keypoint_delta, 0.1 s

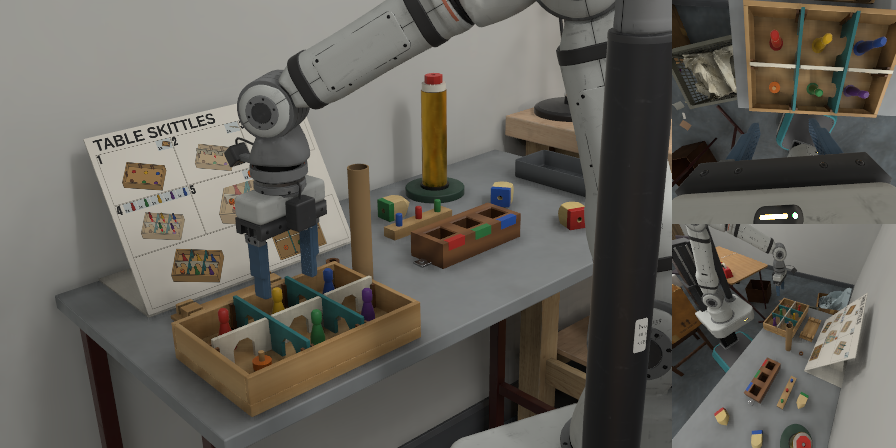R -88 473 992, -1 100 0, 69 0 73, 70. Camera 641, -2 38 93, 100 5 0

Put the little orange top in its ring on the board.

done
